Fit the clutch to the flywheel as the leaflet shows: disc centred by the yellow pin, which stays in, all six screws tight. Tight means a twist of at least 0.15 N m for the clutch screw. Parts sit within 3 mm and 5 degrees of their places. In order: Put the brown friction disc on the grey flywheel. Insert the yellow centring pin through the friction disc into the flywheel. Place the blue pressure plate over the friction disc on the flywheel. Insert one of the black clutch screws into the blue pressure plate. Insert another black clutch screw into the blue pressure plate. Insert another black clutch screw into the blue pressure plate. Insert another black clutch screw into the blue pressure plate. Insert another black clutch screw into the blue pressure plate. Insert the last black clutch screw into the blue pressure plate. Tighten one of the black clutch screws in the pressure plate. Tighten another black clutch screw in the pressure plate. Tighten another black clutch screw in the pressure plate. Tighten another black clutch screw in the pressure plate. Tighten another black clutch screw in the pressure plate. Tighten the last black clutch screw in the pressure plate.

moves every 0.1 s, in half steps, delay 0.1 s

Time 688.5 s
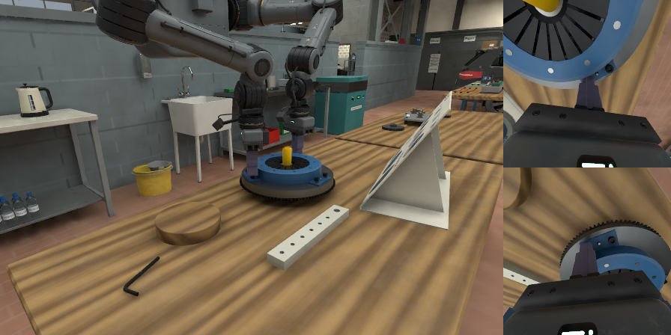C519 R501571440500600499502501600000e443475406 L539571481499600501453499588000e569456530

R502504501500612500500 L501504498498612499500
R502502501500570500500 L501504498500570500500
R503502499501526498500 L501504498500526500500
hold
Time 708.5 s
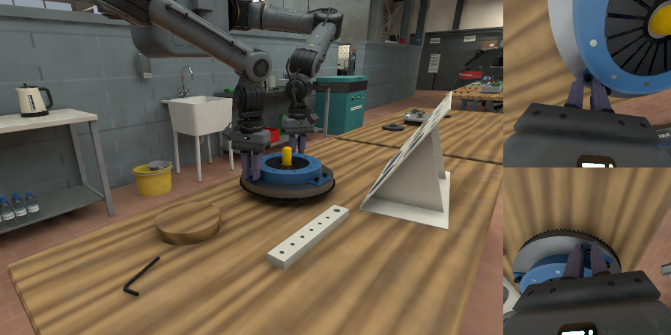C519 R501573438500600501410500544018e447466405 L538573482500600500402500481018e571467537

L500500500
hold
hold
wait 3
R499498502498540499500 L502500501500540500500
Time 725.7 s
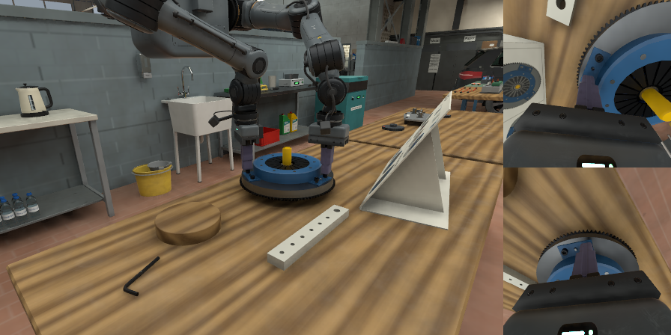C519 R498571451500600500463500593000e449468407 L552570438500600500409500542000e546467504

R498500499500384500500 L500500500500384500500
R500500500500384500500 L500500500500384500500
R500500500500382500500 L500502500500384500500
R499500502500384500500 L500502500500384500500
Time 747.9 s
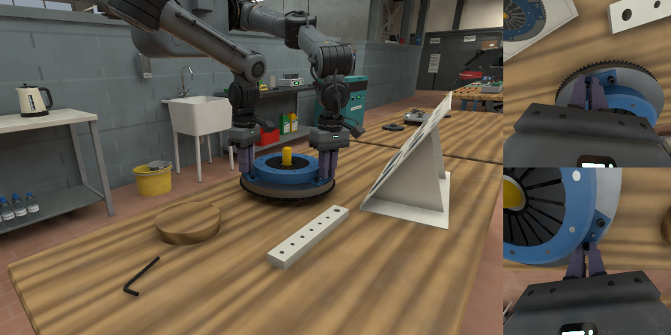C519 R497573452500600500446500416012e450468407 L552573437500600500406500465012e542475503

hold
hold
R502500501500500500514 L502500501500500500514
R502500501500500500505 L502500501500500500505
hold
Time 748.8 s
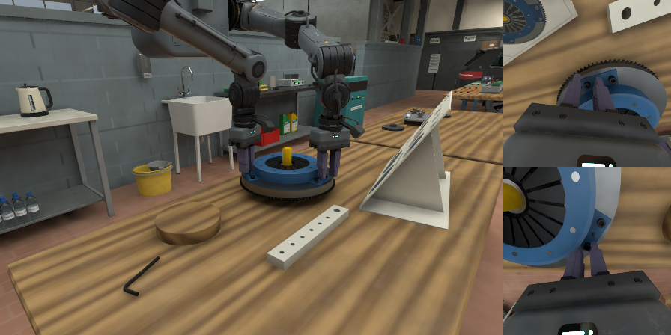C519 R497573452500600500444500417017e450469407 L553573437500600500405500468026e542475503

hold
hold
hold
hold
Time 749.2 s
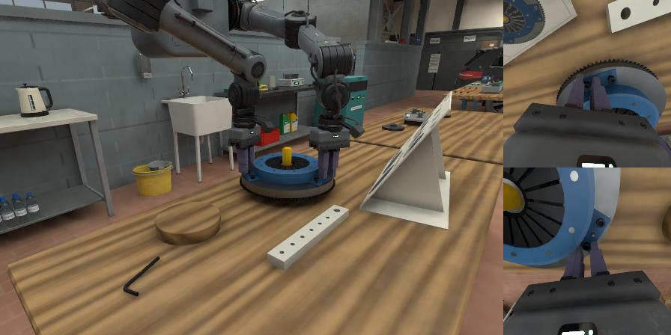C519 R497573452500600500444500417017e450469407 L553573437500600500405500468017e542475503

hold
R500494500 L500494500
R501488498 L499488502
R503478493 L503478508500496500500
R505470483 L507470518500488500500
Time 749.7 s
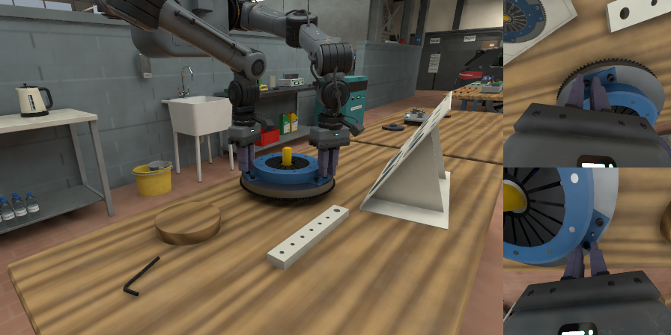C519 R497571451500600500444500417017e450468407 L552571437500600500405500467017e543474504

R513466464500504500500 L513464536500478500500
R523464447 L515462556500470500500
R540462432501506498500e491464490 L514464573500460500500e577470579
R548470427500508500500 L508470584500450500500e572464581
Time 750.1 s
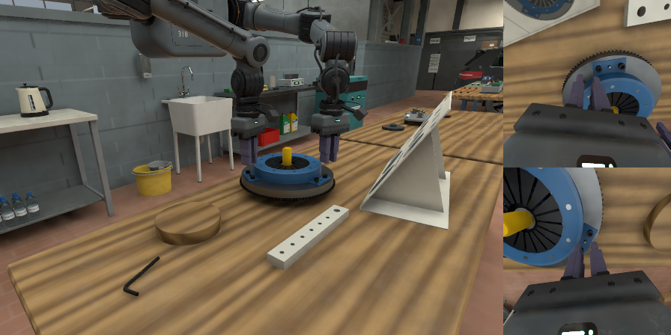C519 R500563442500600500442500418017e447463405 L555563447500600500413500450017e555471513

R559478432500508500500 L491480592502448501500e560470580
R570486443500506500500 L476486592501446503500e548472571
R581494458500506500500 L461494586501446503500e536474559
R590498473500508500500 L447498578502444501500e525492550
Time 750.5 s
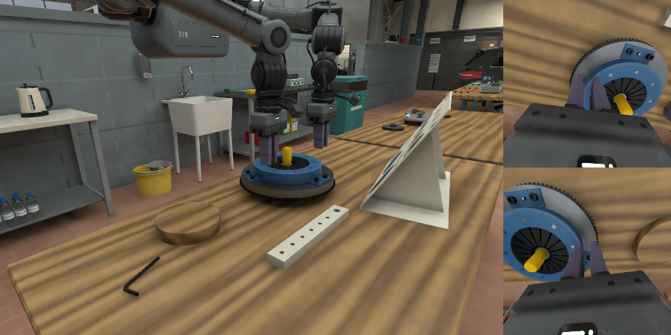C519 R514559428500600501438500422017e450458406 L552559466500600499440500420017e569463530

R593500490498508499500 L433500565500444500500e515498532
R592500502498508499500 L423502554500446500500e507494514
R582500516498506499500 L424502540502450501500e498498495
R569500521498506499500 L431500525501458503500e493492482
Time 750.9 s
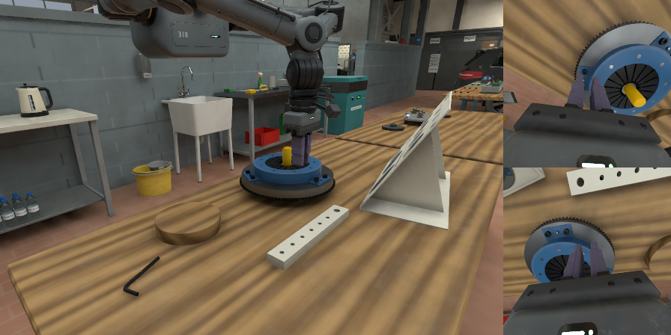C519 R532559426500600501434500425017e466460417 L540559479501600499473499404017e573462538

R549500519 L449500513499470502500e493492482
R528500512500502500500 L470500509502482501500e495498487
R513500505 L485500505502490501500
hold
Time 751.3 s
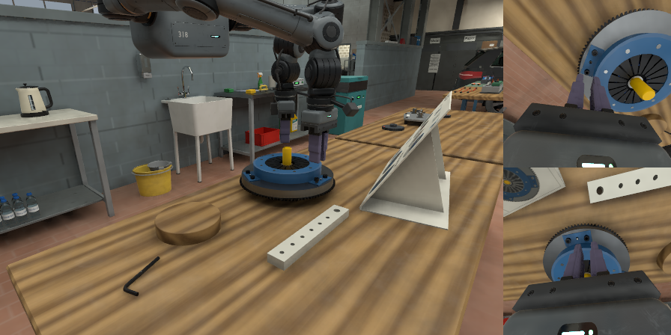C519 R544559430499600501431500427017e476461428 L528559483500600500497500400017e571461534

hold
L500500500
R500500500501494498483 L500500500500494500483
R500504500501462498500 L500504500500464500500
R501508498498428499500 L499510502500428500500e499498497
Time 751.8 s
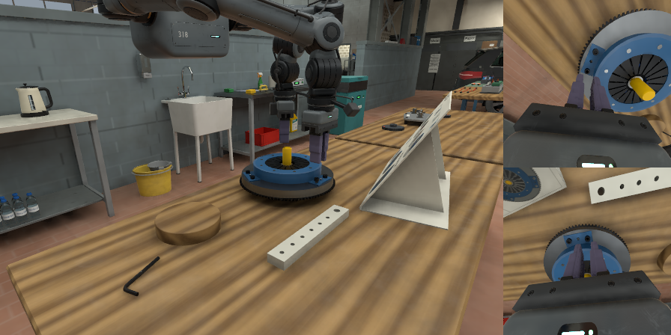C519 R544559430500600501432500427017e476461428 L528559483500600500499500400017e571461534

R503512499500406500500 L499514502500406500500e499500497
R503516499500396500500 L501514503500396500500e501518507
R501518498500392500500 L501516503500392500500e499532508
R500518500500392500500 L501518503500394500500e499512502
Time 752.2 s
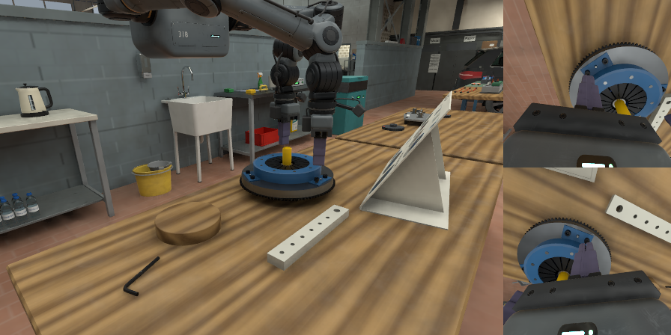C519 R545561430500600500482500402001e478458430 L528561483500600500553500415000e571463535

R501516498500394500500e504504506 L499518502500394500500e497508501
R501516498501394498500e497518501 L500518500500394500500e499520502
R499520497500396500500e499518502 L500520500500394500500e495530507
R500520500500400500500e503510508 L500520500500400500500e495532507
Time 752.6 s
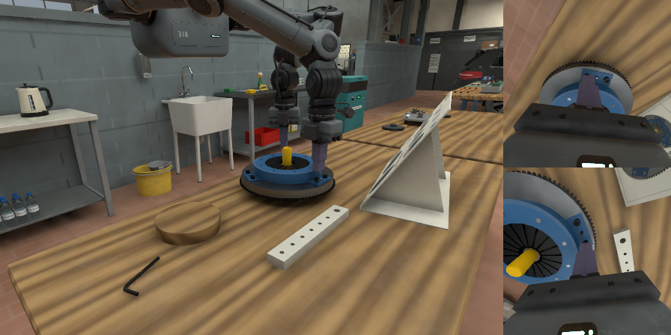C519 R545566430500600500568500427000e479459432 L528566484500600500600500491000e571467535

R498518504500412500500e505502509 L501518498500414500500e496530505
R497514503500430500500 L500516496500430500500e495524502
R497512503500454500500 L500512496500454500500
R499510502 L499508497
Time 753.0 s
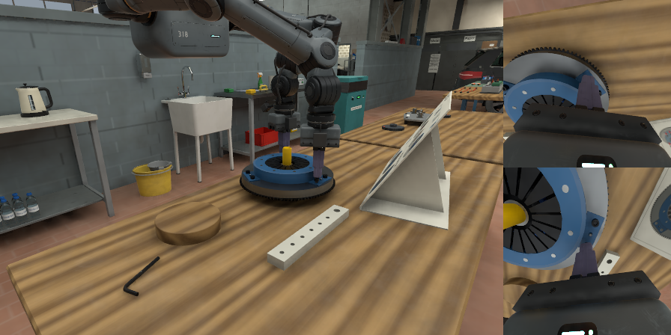C519 R544569430500600500598500479000e480460434 L528569483500600500587500549000e570473536

R502508501500538500500 L500508500500538500500
R500508500500592500500 L500508500500592500500
R500508500500614500500 L500508500500614500500e501476487
R500508500500618500500 L500508500500618500500e500472485
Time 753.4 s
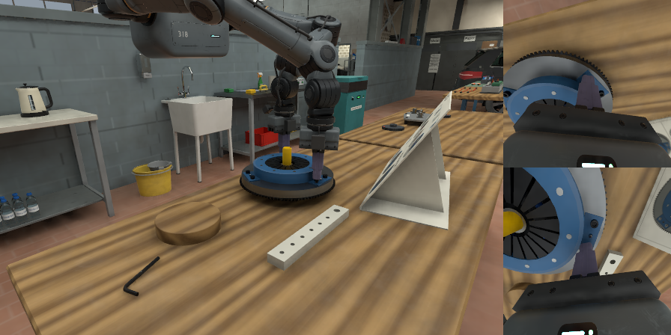C519 R544571430500600500592500461000e480462434 L528571483500600500595500532000e569473535

R500508500500618500500 L500508500500618500500
R500508500501618498500 L500508500500618500500
R500508500501618498500 L499508502500618500500
R502508501500620500500 L499508502498618499500
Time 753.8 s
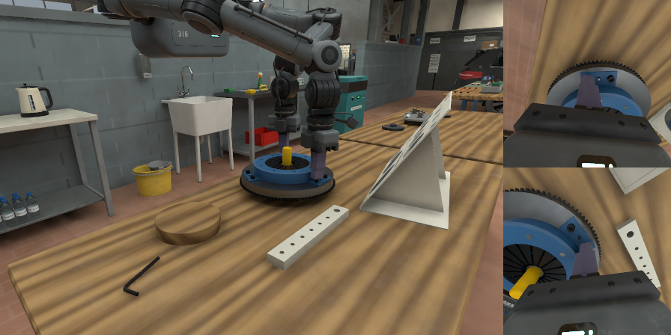C519 R544571430500600500528500404000e478469432 L528571483500600500585500447000e569467532

R502508501500618500500 L501508503500618500500
R501508503500618500500 L501508503500620500500
R497508501500620500500 L501508503500618500500e492472479
R499508502500618500500 L501508503500618500500e490466476
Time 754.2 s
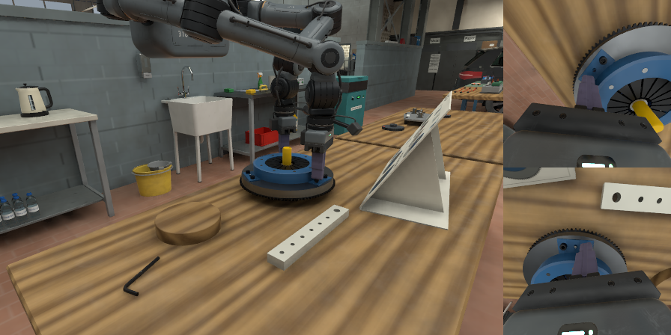C519 R544571430500600500443500418000e477474433 L528571483500600500511500401000e569462530

R499508502500618500500 L502508501500618500500
R499508502500618500500 L502508501500618500500e495494491
R498508504501618498500 L502508501498618499500e496498494
R500508504501620498500 L502508501498618499500e499498497
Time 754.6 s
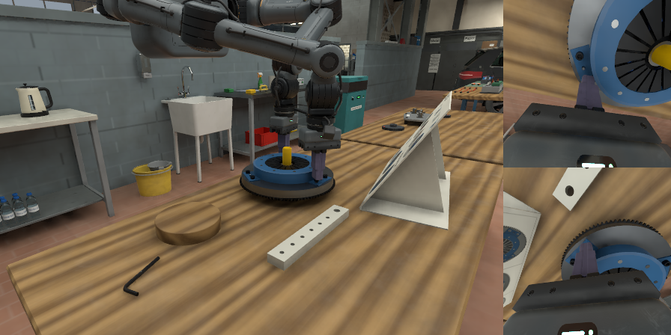C519 R544571430500600500400500493000e476478433 L527571483499600501430500428000e567456526

R500508504500618500500 L502508501500618500500e500506500
R503508503500618500500 L502508501500618500500e501512503
R503508503501618498500 L502508501498618499500e500504500
R503508503501618498500 L502508501498618499500e501508503
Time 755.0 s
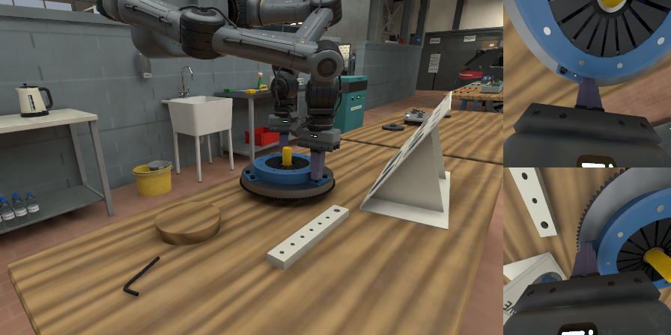C519 R544571430500600499424500565000e475482434 L527571483499600501400500498000e567456526

R503508503501618498500 L502508501500620500500e499500497
R503508503501620498500 L502508501500620500500e497506497
R503508503501620498500 L502508501500618500500e499500497
R504508502501618498500 L502508501500618500500e500504500
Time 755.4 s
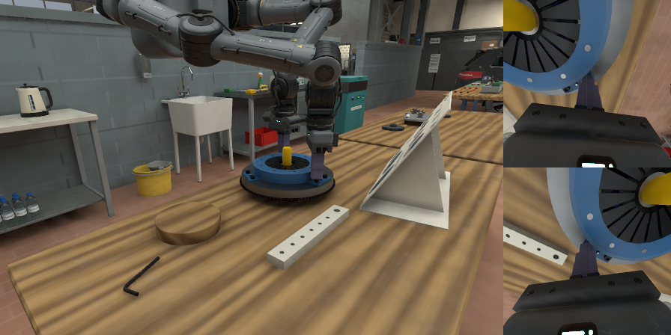C519 R544571430499600499514501599000e474485435 L528571483500600500445500584000e567456526

R504506502501618498500 L502506501500618500500e496498494
R504504502501610498500 L502504501500610500500
R504502502501568498500 L502502501500568500500
R504502500500526500500 L502502501500524500500
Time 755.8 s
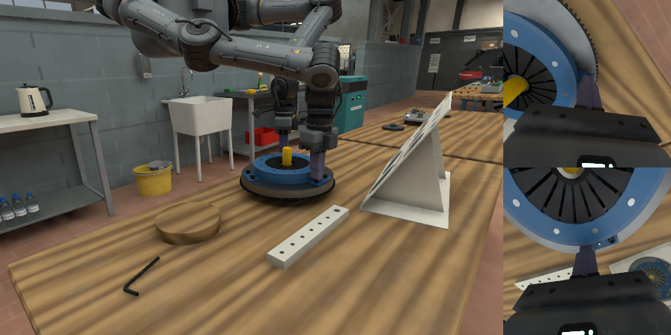C519 R544571430499600500585501553000e473488436 L528571483500600500528500596000e566454524

R503502499
hold
R500502500501492498500 L502502501500494500500
R503498499501450498500 L502498501500452500500
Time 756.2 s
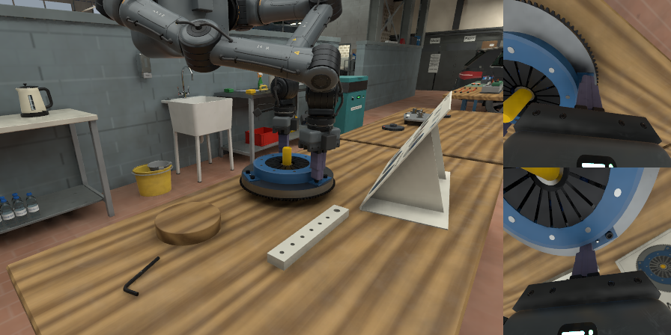C519 R544571430499600500590501544000e474488437 L528571483500600500538500593000e566453524

R503494499498406499500 L501494503500406500500
R503494499498388499500 L501494503500388500500
R499498497500386500500 L499498502500384500500
R499500497500384500500 L500502500500384500500
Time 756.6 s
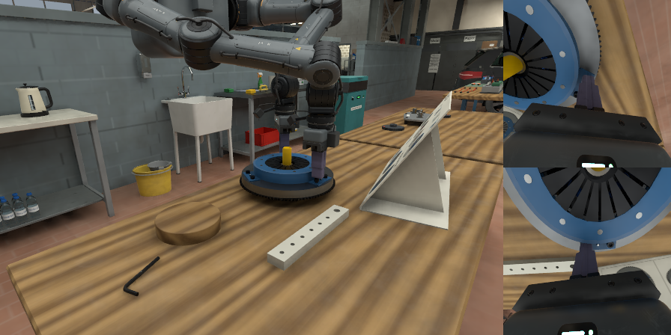C519 R545570430500600500550500586000e474486436 L528570483500600500480500598000e568457528

R500500500500384500500 L500502500500384500500e503526512
R502500501500384500500 L500500500500384500500
R500500500500384500500e508478492 L500500500501384498500
R500500500500384500500 L500502500500384500500
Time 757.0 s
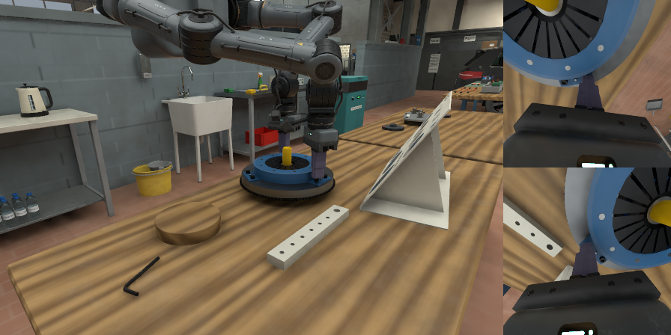C519 R545570430500600500465500594000e474484434 L528570483500600500411500546000e569463532

R500500500500384500500 L500502500500384500500
R499500502500384500500 L500500500500382500500
R500500500500382500500 L498500499500382500500
R501500498500382500500 L500500500500384500500e499514506
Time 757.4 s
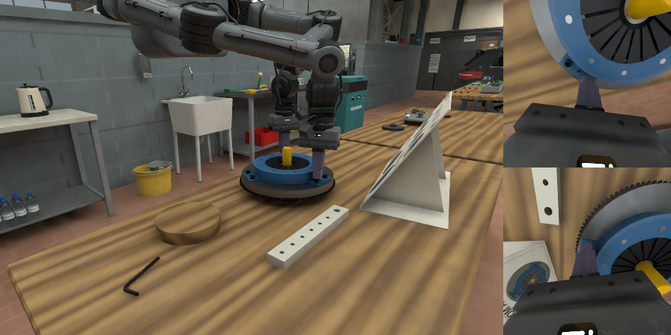C519 R544570430500600500409500542000e475479433 L528570483500600500404500471000e570470535

R500500500500384500500 L500500500500384500500e499498497
R500500500500384500500 L500500500500384500500
R500500500500384500500 L500502500500384500500e499498497
R501500503501384498500 L500502500502384501500e500496496
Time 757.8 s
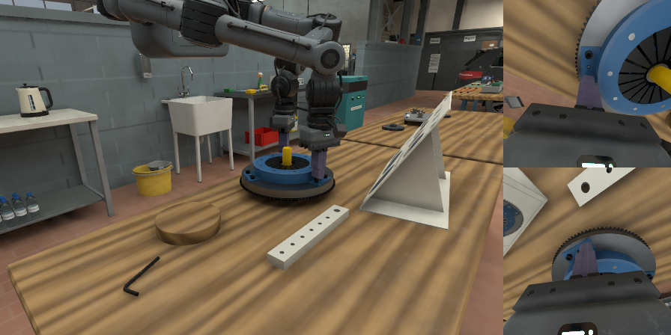C519 R544570430500600500416500445000e476475433 L528570483500600499473499404000e570473536

R500500500501384498500 L501498498500384500500e498504499
R499500497500384500500 L499500502500382500500e500500500
R499500502500384500500 L500500500500384500500
R501500503500384500500 L501500498500384500500e498498495
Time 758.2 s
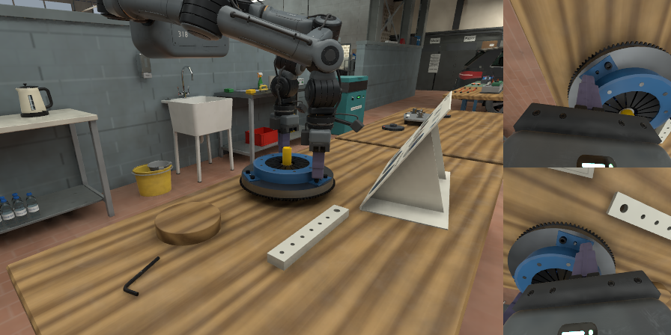C519 R544570430500600500479500402000e478471432 L528570483500600500549500413000e570472536

R498500499500384500500 L498502499500384500500e498496495
R500500500500384500500 L501500498500384500500e500494496
R499500502500384500500 L500502500500384500500e500500500
R499502502501384498500 L500502500500384500500
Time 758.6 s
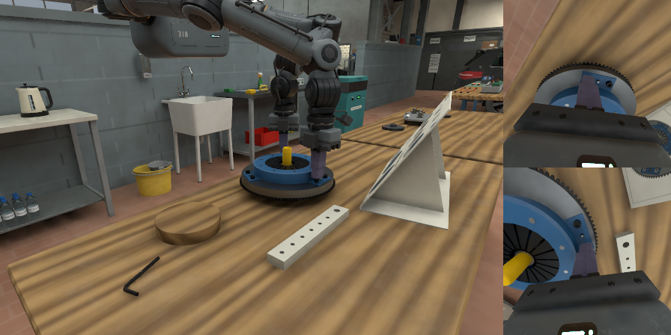C519 R544570430499600500571500430000e479465433 L528570483500600500600500494000e570472535

R498506499501400498500 L500506500500398500500
R498510499500484500500 L500508500500482500500e499508502
R502508501500572500500 L500508500500570500500e500484489
R502508501500610500500 L500508500500610500500e501476487
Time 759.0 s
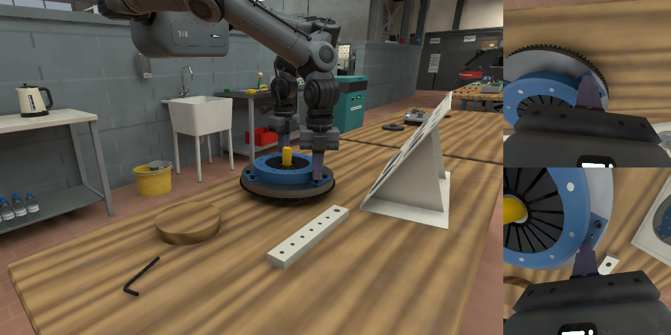C519 R544571430500600500599500485000e480461434 L528571483500600500584500554000e569475536

R502508501500618500500 L500508500500618500500e499478487
R502508501500620500500 L500508500500618500500e498476484
R502508501501620498500 L500508500500618500500e498484488
R502508501501620498500 L500508500500620500500
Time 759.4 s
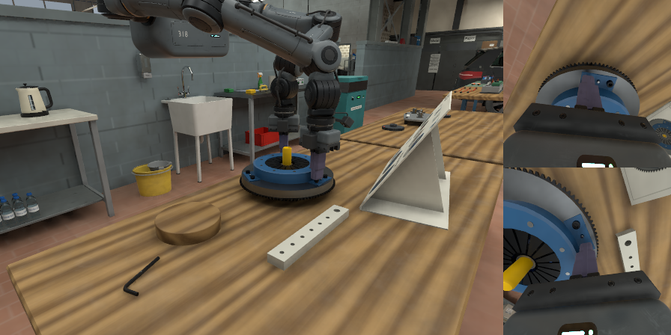C519 R544571430499600500548500413000e479468433 L528571483500600500594500467000e569469533

R500508500500618500500 L500508500500620500500
R500508500500618500500 L500508500500618500500
R500508500500620500500 L500508500500618500500e494476482
R500508500500620500500 L499508502500620500500e493470480
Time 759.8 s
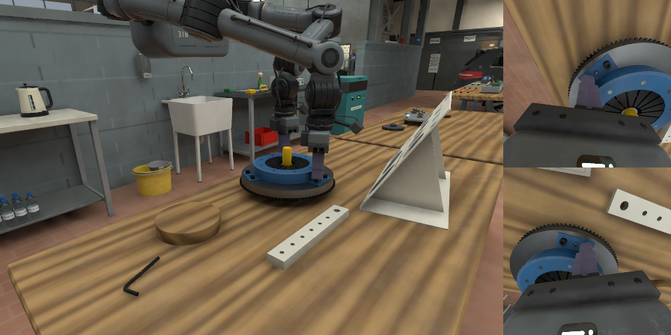C519 R544571430500600500463500407000e477473433 L528571483500600500534500406000e569465531

R499508502500620500500 L501508503498618499500e492468479
R497508501500620500500 L501508503498618499500
R497508501500620500500 L501508503500618500500e493484486
R497508503500618500500 L501508503500618500500e495494491
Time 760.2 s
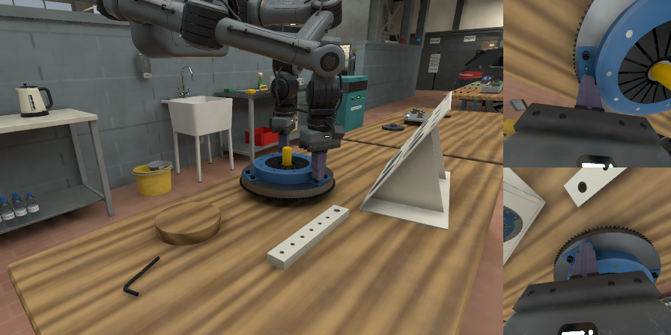C519 R545571430500600500404500471000e476478434 L528571483500600500448499415000e567457527

R498508504501618498500 L501508503500618500500e497508497
R498508504501620498500 L502508501501620498500e499504497
R500508504502620501500 L502508501498620499500e497504497
R500508504502618501500 L502508501498618499500e499498497
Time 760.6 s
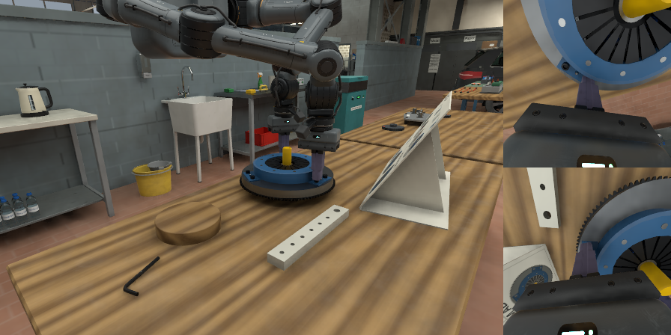C519 R544571430500600499412501547000e474482433 L527571483499600500403500476000e567456526

R502508505501618498500 L502508501500618500500e500506500
R500508504501618498500 L502508501500620500500e500504500
R501508503500620500500 L502508501500620500500e501510503
R501508503502620501500 L502508501500618500500e500506500
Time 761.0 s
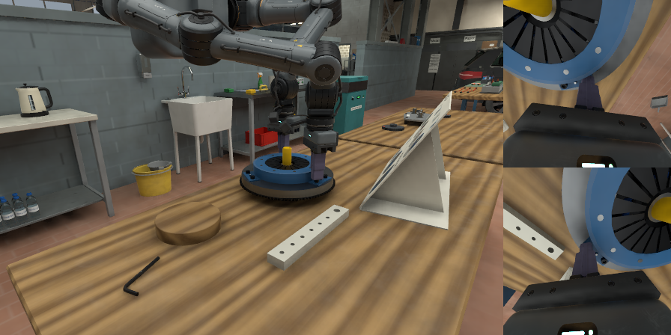C519 R544571430500600499492501600000e474485435 L527571483500600500428500569000e567456526

R503508503501618498500 L502508501500618500500e494488489
R503506503501620498500 L502506501498618499500e489474480
R503504503501612498500 L502504501500610500500
R503504503501570498500 L503502499500570500500
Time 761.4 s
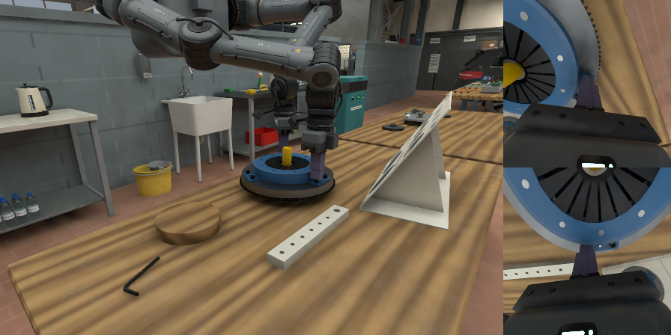C519 R544571430499600500573501569000e474487437 L527571483500600500508500600000e566453524

L503502499500526500500
hold
hold
R502498501500452500500 L502498501500452500500
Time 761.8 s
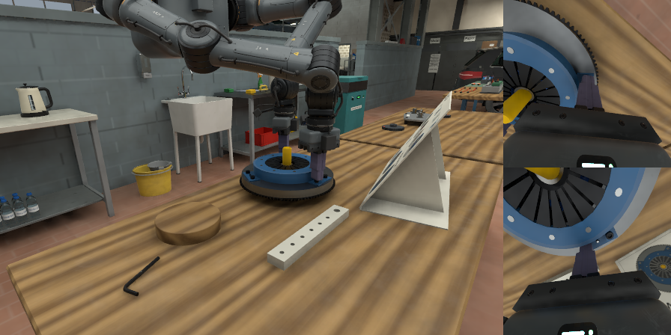C519 R544571430500600500590501544000e473488437 L528571483500600500538500593000e565451522

R503494499500402500500 L501494503500402500500
R503494499500386500500 L500494504500386500500
R499498497500384500500 L499498502500384500500
R498500499500384500500 L500502500501382498500
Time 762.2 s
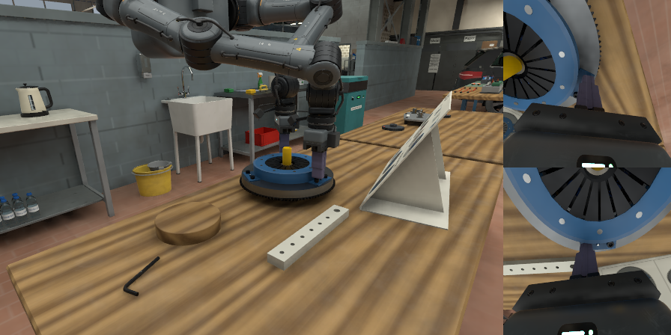C519 R545570430500600499551501586000e474486436 L528570483500600500480500598000e567455526

R498500499500384500500 L500502500501384498500e505528513
R500500500500384500500 L500500500500384500500
R500500500500384500500 L500500500500384500500
R500500500500384500500 L500502500500384500500
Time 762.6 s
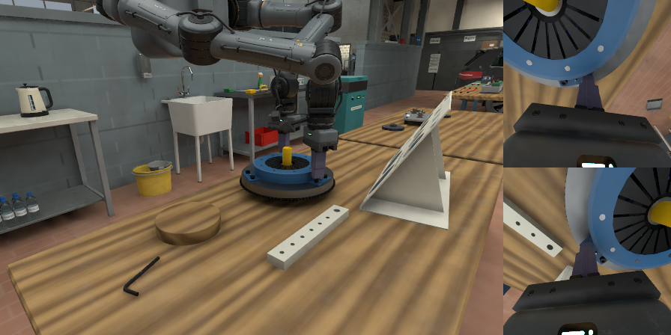C519 R544570430500600499465501594000e474484434 L528570483500600500411500546000e569462530

R500502500500384500500 L498502499500384500500
R500500500500382500500 L500500500501384498500e502524512
R500500500500382500500 L501500498501384498500
R500500500500384500500e508476497 L500500500500382500500
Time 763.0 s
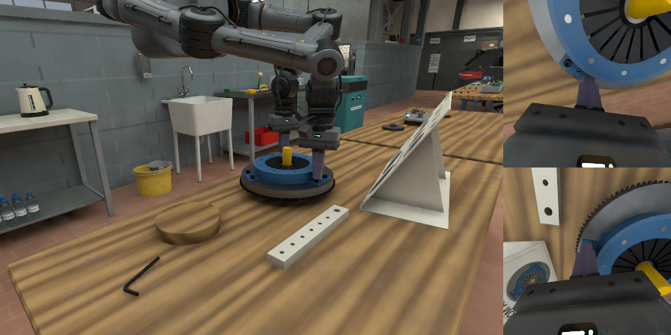C519 R544570430501600500405500531000e475481433 L528570483500600500408500460000e570468534

R500500500500384500500 L500500500500382500500
R502500501500384500500 L500500500500384500500e499506502
R500500500500384500500 L500502500500384500500e499498497
R500500500500384500500 L501500498501384498500e499500497
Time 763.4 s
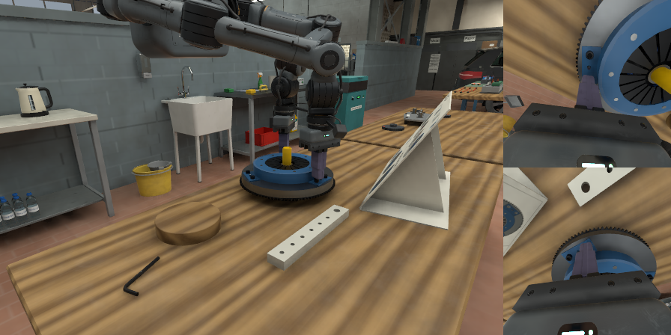C519 R544570430500600500416500446000e476476433 L528570483499600500474500404000e570473536

R500500500500384500500 L499502502500384500500e499498497
R499500502500384500500 L498500499500384500500
R500500500501384498500 L500500500500384500500e501496498
R500500500501384498500 L500500500500384500500
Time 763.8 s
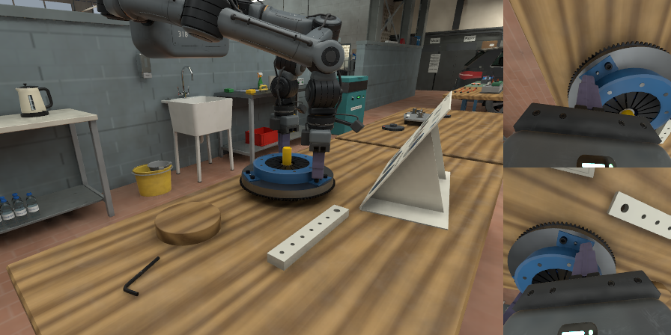C519 R544570430500600500490500401000e478472433 L528570483500600500558500419000e570473536

R498500499500384500500 L501498498500384500500e499498497
R499500502500384500500 L500502500500382500500e499498497
R499500502500384500500 L502500496500382500500
R500502500500384500500 L500504500500382500500
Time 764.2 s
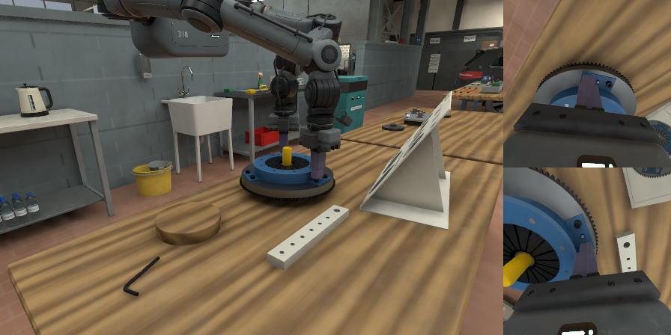C519 R544570430500600500571500429000e479466433 L528570483500600500600500494000e570472536

R500506500500400500500 L500506500500400500500e497522507
R500508500500482500500 L500508500500482500500
R500508500500570500500 L501508498500570500500
R500508500500610500500 L500508500500610500500e501478487
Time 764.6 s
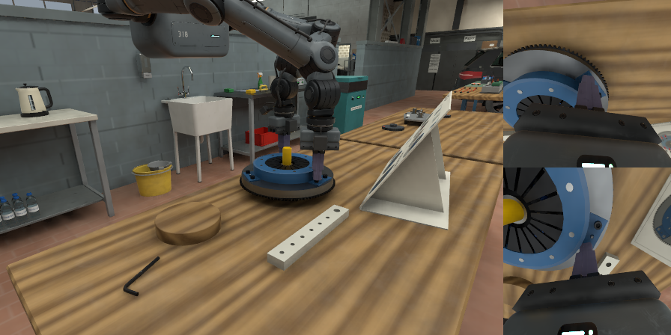C519 R544571430500600500598500479000e480463434 L528571483500600500587500549000e569476537

R500508500500618500500 L500508500500618500500e502472486
R500508500501620498500 L500508500500620500500
R499508502501620498500 L499508502500618500500
R499508502500620500500 L499508502500618500500
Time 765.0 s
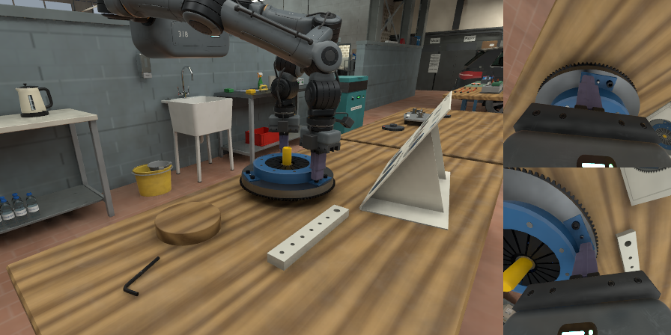C519 R544571430500600500549500413000e478469433 L528571483500600500594500467000e569471534

R499508502500618500500 L499508502500620500500
R499508502500618500500 L499508502500620500500
R499508502500620500500 L499508502500618500500
R499508502500618500500 L501508503500618500500
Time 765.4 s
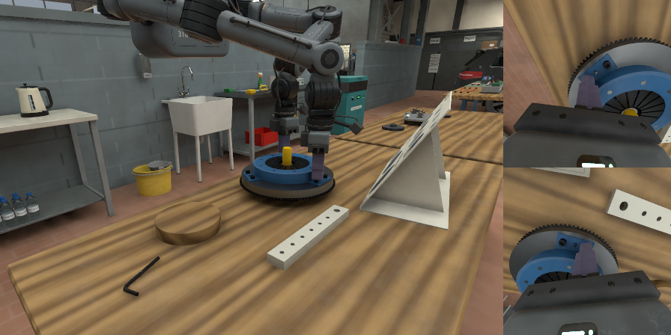C519 R544571430500600500462500407000e477474433 L528571483500600500533500406000e569466532

R501508503501618498500 L501508503500620500500e493470480
R501508503501618498500 L501508503498618499500e492470479
R501508503501618498500 L501508503498618499500e490470478
R501508503500620500500 L503508503500618500500e494490489
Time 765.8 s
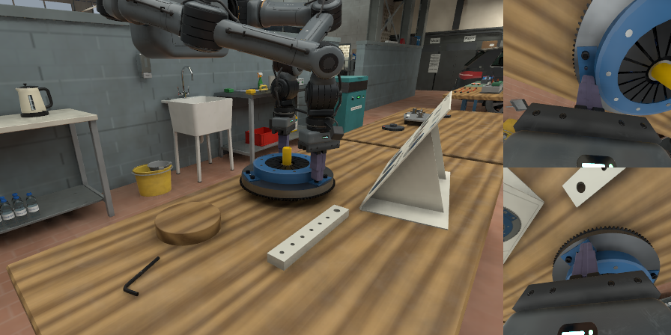C519 R544571430500600500408500461000e476479433 L527571483499600500457500410000e568459528

R501508503500620500500 L503508503501618498500e495496491
R501508503501618498500 L504508502500618500500e496502494
R503508503501618498500 L504508502500620500500e499498497
R503508503500620500500 L504508502498618499500e501506503
